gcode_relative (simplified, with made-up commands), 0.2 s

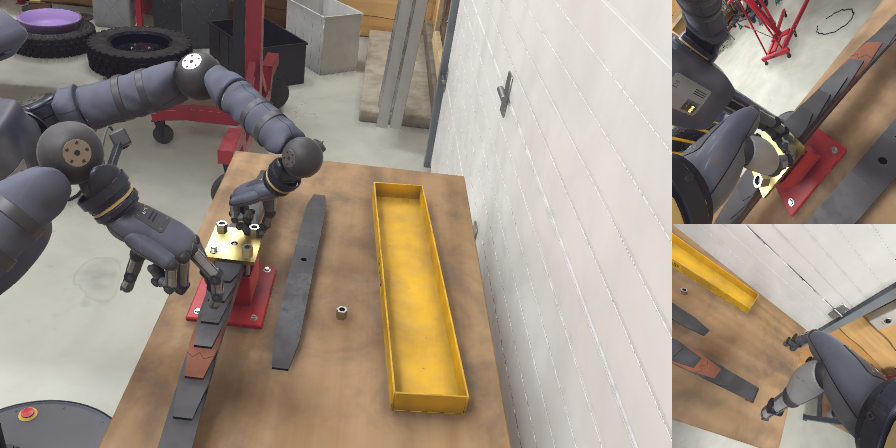R 491 -290 320, 0 0 -100, 100 0 0, 96, tips 15 -12 123, 23 106 124, 6 106 125, -10 40 66, -21 39 60. L 518 146 145, 0 0 -100, 94 -33 0, 13, tips 15 -32 124, 24 -61 126, 6 -58 125, -10 -40 65, -21 -39 58. Base. Camera 731 -984 892, -4 85 -53, 99 10 8

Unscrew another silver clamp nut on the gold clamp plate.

T2 G91 G1 X0.2 Y0.5 Z-0.2 A0.0 B0.0 C2.0 S0.0
T2 M100 (thumb) 1.1 -4.0 -1.5
T2 M100 (index) -0.2 2.5 -0.9
T2 M100 (middle) 0.0 2.4 -1.0
T2 M100 (ring) 0.0 0.0 -1.1
T2 M100 (little) 1.0 0.0 -0.2
